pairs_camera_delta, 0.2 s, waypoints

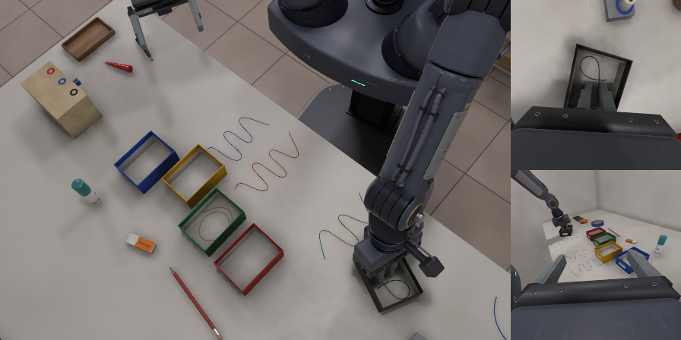R -173 -279 924, 32 92 -24, -95 32 -3, 110. L 239 194 844, 13 66 74, -86 45 -24, 14. Camera 886, -10 -43 -90

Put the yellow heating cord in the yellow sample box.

R: position x=+0 y=+0 z=+0 rotation rx=+0.0 ry=+0.0 rz=+0.0 | L: position x=-3 y=-12 z=-14 rotation rx=+0.0 ry=+0.0 rz=+0.0
